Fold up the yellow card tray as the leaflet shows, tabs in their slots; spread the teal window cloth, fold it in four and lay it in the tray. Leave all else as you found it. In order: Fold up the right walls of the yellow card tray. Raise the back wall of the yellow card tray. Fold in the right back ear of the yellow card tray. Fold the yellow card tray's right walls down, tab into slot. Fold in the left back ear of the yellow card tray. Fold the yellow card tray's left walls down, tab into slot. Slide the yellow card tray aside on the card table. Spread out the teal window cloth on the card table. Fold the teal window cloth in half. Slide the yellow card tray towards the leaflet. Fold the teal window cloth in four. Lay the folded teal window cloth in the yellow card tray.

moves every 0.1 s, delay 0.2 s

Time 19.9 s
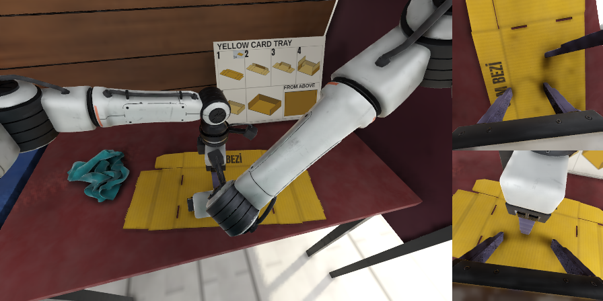C549 R497618312492587549599500516128e556511300 L492624330500600501505501400084e424541302 E500549

R546476508482506498460
R546477509482505498460 L500510500
R542481514484504499460
R538485522486504499460
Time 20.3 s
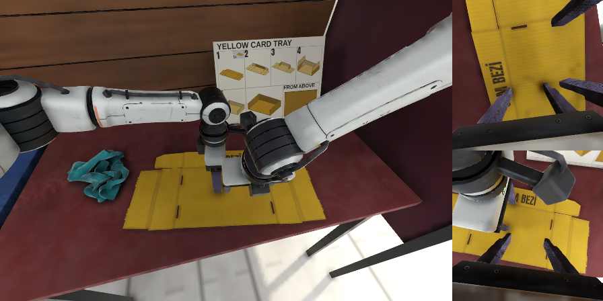C549 R516607315497596527600500508088e581501292 L492624331500600501505501400084e423541302 E500549

R534492532489503498460
R530498540492501499460e510512501
R528502544494500499478
R527503545495500499500
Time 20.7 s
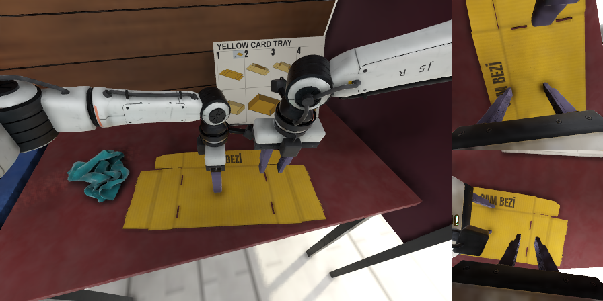C549 R531603328499600510600501505017e593505289 L492624331500600501505501400084e423541302 E500549

R525503545495500499500
R523507542495500499500
R516522530 L500510500501500500500
R509535514499500500500
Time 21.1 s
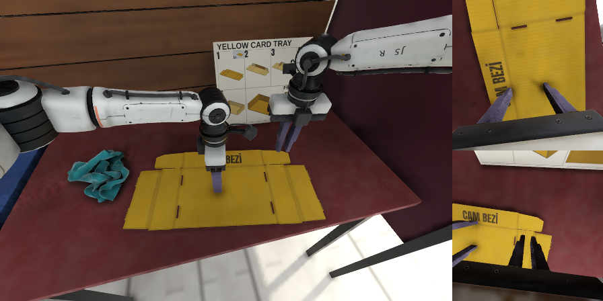C549 R542604347500600501600500505016e591514294 L492624331500600501505501400084e423541302 E500549

R504532494e501509502
R500522477e510499495
R495510466e518500491
R490504462e516501492
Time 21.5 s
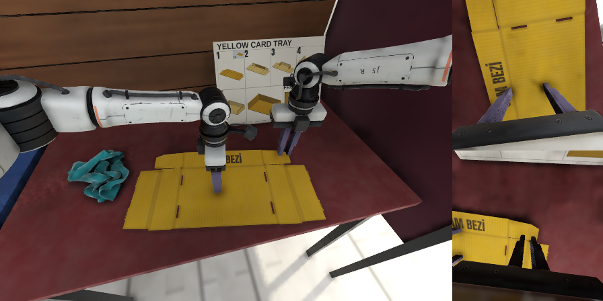C549 R544617343500600500600500505016e592519295 L492624331500600501505501400084e423541302 E500549

R481501465e505495496
R474500470
R467501479
R463501490
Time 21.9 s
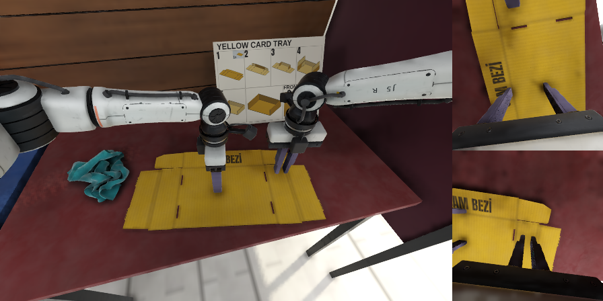C549 R537617330500600501600500504016e594517293 L492624331500600501505501400084e423541302 E500549

R466501503
R471501515
R478501524
R486501527500500500500
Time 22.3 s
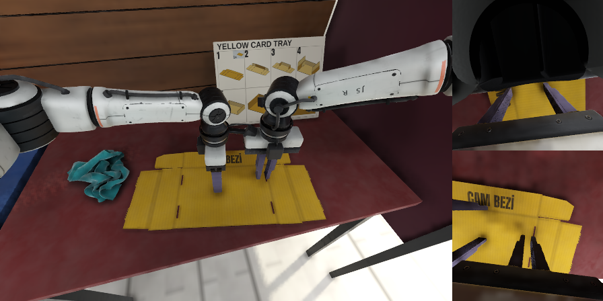C549 R522617330500600500600500504016e583519298 L492624331500600501505501400084e423541302 E500549

R493501519
R499501504
R504499481
R509498461e517483491
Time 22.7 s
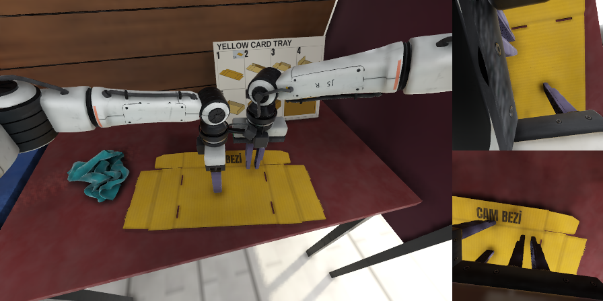C549 R518617337500600500600500505016e578521300 L492624331501600501505501400084e423541302 E500549

R513497455
R517497458
R529496472
R541494485
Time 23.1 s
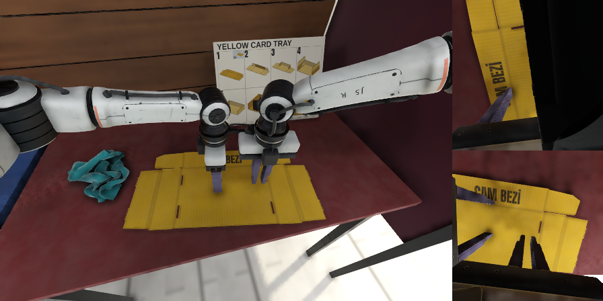C549 R525615317500600501600500505016e587515296 L492624331500600501505501400084e423541302 E500549

R548493492e541495474
R546493494e539501473
R528496497e525505483
hold
